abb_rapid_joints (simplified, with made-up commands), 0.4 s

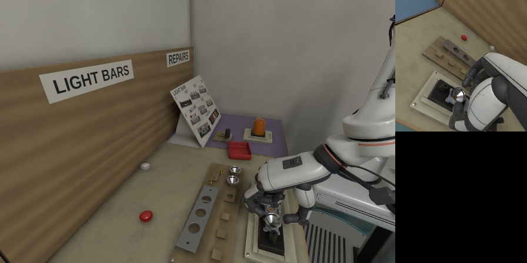R joints -79 4 120 -61 55 79, 265 476 56, -1 1 -100, 96 26 0, 25, tips 23 34 154, 23 99 157, 9 61 102, -14 56 88, -31 57 79. Torso joints 380. Base. Camera 239 851 471, 50 -74 -45, -83 -56 0
MoveAbsJ [-78.7,4.3,120.4,-61.2,54.9,79.3], v10, fine, tool0;
g_MoveTo 24.9;
Set_thumb [23.5,33.9,154.4];
Set_index [23.5,99.1,156.7];
Set_middle [9.1,61.1,102.0];
Set_ring [-14.0,56.3,88.2];
Set_little [-30.8,56.6,79.1];
Set_torso [380.1];
Set_base [0.0,0.0,0.0];

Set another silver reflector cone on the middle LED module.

MoveAbsJ [-74.3,0.4,120.9,-58.9,54.6,72.7], v150, fine, tool0;
g_MoveTo 25.0;
Set_thumb [23.5,33.7,154.4];
Set_index [23.4,99.2,156.7];
Set_middle [9.1,61.9,104.3];
Set_ring [-14.1,57.4,93.6];
Set_little [-30.3,55.7,84.4];
Set_base [0.0,0.1,0.0];
